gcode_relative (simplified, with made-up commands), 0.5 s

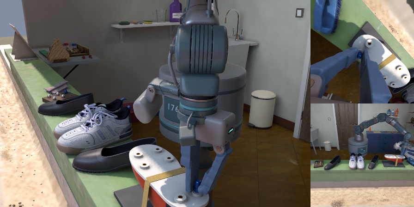R 633 352 144, -1 -1 -100, 2 -100 1, 13. Base. Camera 1060 598 470, -74 -59 -33, -62 79 -1

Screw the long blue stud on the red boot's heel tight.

G91 G1 X-4.0 Y0.9 Z0.0 A-0.1 B-0.3 C-30.6 S9.4
